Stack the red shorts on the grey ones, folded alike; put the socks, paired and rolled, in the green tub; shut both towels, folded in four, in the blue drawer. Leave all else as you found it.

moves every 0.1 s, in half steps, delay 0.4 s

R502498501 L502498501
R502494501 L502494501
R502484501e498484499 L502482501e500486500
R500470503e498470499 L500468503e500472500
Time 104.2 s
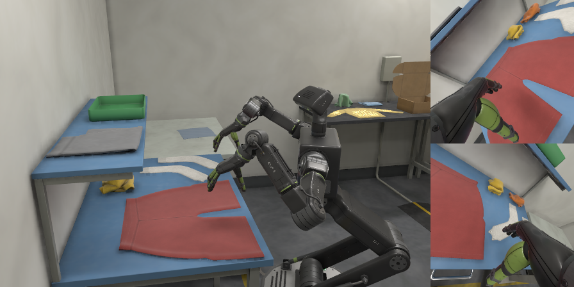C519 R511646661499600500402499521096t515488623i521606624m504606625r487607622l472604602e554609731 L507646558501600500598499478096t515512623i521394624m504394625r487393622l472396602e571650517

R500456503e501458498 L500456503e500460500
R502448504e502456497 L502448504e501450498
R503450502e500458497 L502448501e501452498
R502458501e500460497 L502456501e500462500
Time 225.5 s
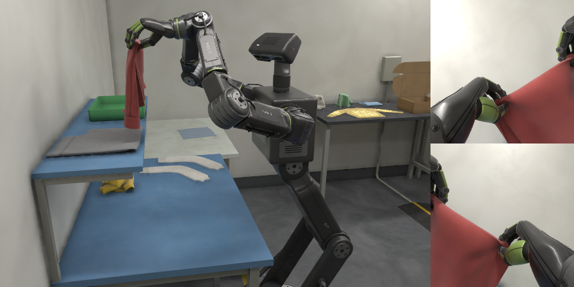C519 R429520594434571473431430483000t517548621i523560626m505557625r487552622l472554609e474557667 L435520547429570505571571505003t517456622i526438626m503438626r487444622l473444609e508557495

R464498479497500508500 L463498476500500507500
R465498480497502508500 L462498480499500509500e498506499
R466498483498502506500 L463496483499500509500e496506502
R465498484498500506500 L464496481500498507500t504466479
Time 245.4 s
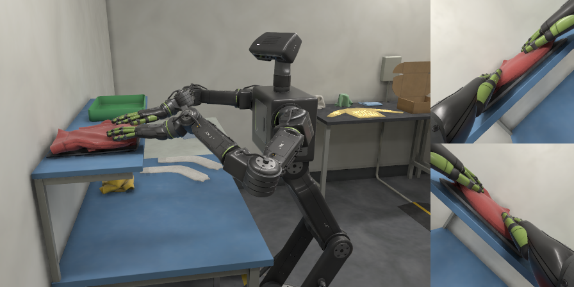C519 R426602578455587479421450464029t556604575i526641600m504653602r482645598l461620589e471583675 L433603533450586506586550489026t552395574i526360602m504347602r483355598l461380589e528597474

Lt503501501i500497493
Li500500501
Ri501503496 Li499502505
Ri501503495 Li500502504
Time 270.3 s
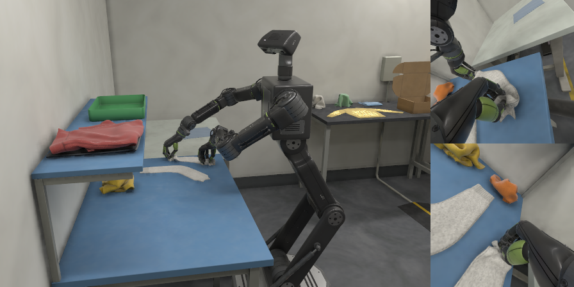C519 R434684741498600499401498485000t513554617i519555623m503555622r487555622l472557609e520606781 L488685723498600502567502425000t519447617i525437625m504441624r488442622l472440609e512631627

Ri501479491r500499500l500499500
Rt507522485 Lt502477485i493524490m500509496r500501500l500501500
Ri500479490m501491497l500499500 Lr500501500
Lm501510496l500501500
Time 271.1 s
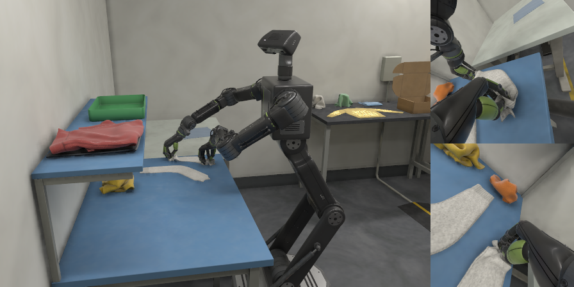C519 R434684741498600499401498485000t513555618i520555625m504556623r487553622l472555609e520606781 L488685723498600502566502425000t517443617i530444624m503442624r488444622l473443609e512631627

hold
hold
R501488496 L501488496
R500472493 L500472493
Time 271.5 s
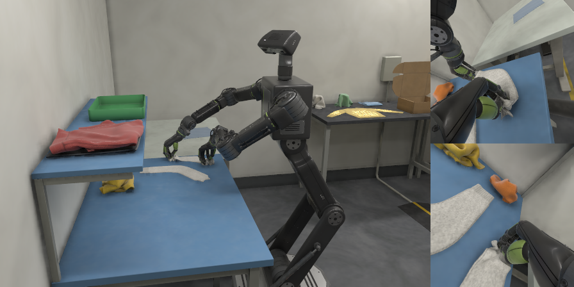C519 R434684741498600499401498485000t514555618i521554624m504555624r487552622l472554609e520606781 L488685723498600502566502425000t515441616i525444624m503442624r488446622l473444609e512631627

R497462490 L497462490
R495462486t501486507i500501501m500502502r500498500l500499500 L495462486
R494464481t501490507i500498501m500498502r500495500l500495500 L496466482
R492466474i500496500m500497501 L494468478e483482483
R491472471t501491504i500493499m500495500r500501500l501500500 L490470473
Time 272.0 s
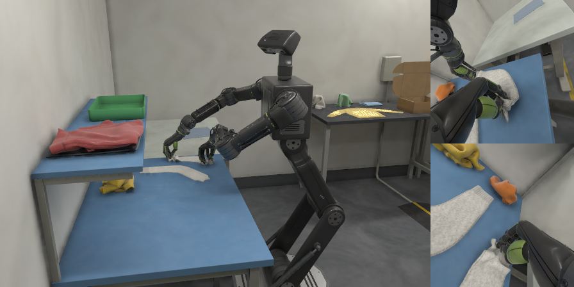C519 R434683740498600499401498485000t514555618i521554624m504555624r487552622l472554609e520605781 L488684723498600501567502425000t515441616i526444624m502442624r488446622l473445609e512631627

R488476469t503506497i499489496m501495497e481492486 L488476472
R489482475t502497501i499494498m501498499 L492484477
Rt501496501i499496499 L498492489
R502498497t501495501 L501498496
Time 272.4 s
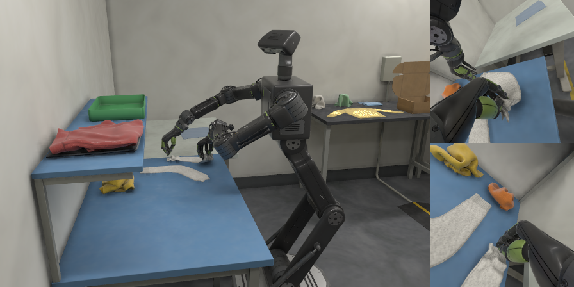C519 R432674737498600499401498485000t514552622i522557627m503554626r487548622l472550610e519604781 L486675719498600502567502425000t515441616i526444624m502442624r488446622l473445609e509627623

Rm500499499
Rt500496500
Ri500497499m499500500
R504498498t500496501i500498499l500501500
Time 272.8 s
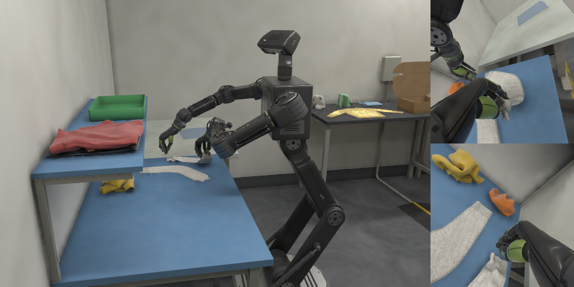C519 R429671732498600500401498485000t514551622i522555626m504553626r487551622l473552610e516602778 L484672715498600502567502425000t515441616i526444624m502442624r488446622l473445609e507626619

R509498501500504500500t500491502i500501500m499503501r500503500l499504500
R513500507500506500500t500482502i500509500m500511501r500511500l499511500
R514502508500506500500t500480502i501514501m500513501l500512500
R514502508500506500500i500510500m500509500r500511500
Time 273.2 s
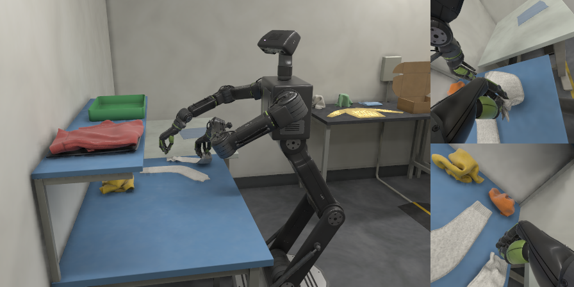C519 R429671732498600499401498485000t514549621i522555627m504552625r487551622l473552610e516602778 L484672715498600501567502425000t515441616i526444624m502442624r488446622l473445609e507626619

R515502506500504500500t500489500i500509499m500508499r500510500l501508500
R515502506502504501500t501491501i499506499m501508499r500510500l500509500
R514504508502506501500t501492501i499507500m501508500r500509500l500510500
R515504506500506500500t501492501i499507500m501508500r500508500l500509500
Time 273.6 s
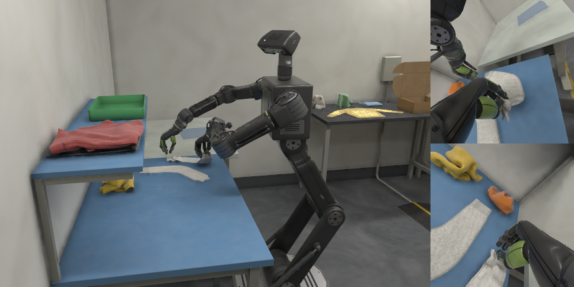C519 R431672733498600499401498488012t514534623i522561627m503561626r487559622l472561610e518603780 L484672715498600501567502425000t515441616i526444624m502442624r488446622l473445609e507626619

R515502506500506500500t500493500i500507500m500507500r500507500l500508500
R513502507501506498500t501493500i500507499m500507499r500507500l500507500
R511506505501506498500
R509508504500506500500t501495501i499505500m500505500r500505500l500505499
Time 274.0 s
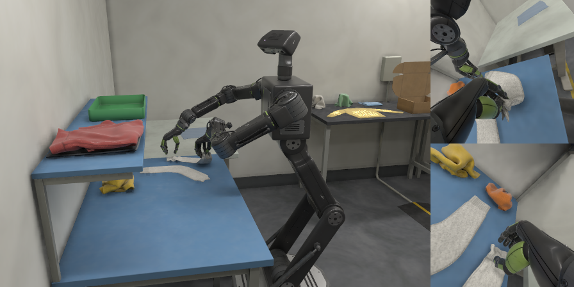C519 R434673735498600500400498492034t514522624i522571626m504571626r487571622l473572610e520603781 L484672715498600501567502425000t515441616i526444624m502442624r488446622l473445609e507626619

R508508503500504500500t500497500m500503500 Lm502512495
R509508501500504500500t500496500i500504500m500504500r500505500l500505500
R510508503500506500500l500503500
R509508504500506500500t500496500i500504500m500504500r500504500l500504500
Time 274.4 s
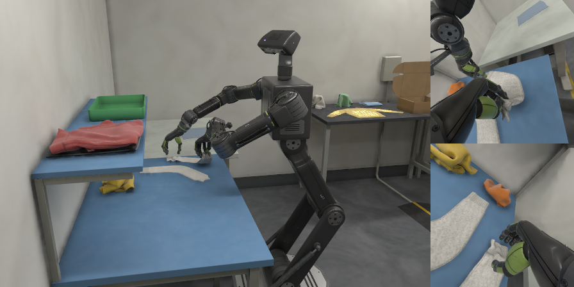C519 R436674737498600500400498497049t515514624i522579625m504579625r487579622l472581610e521603782 L484672715498600501567502425000t515441616i526444624m502442624r488446622l473445609e507626619

R509508504500506500500i500503500
R509508504502506501500t500495500i500504500m500504500r500504500l500504499
R508508503502504501500m500503500
R507508500500504500500l500501500
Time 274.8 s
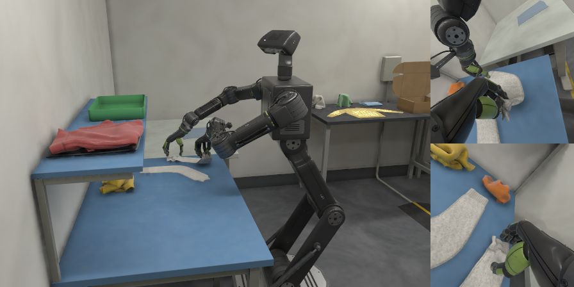C519 R438677738498600500400498501058t515510624i521584626m504583625r487584622l472587609e522605783 L484672715498600501567502425000t515441616i526444624m502442625r488446622l473445609e507626619

R506506499t500499500l501499501
R504504498l500499500
R501504498l501500500
R501504498l500501500
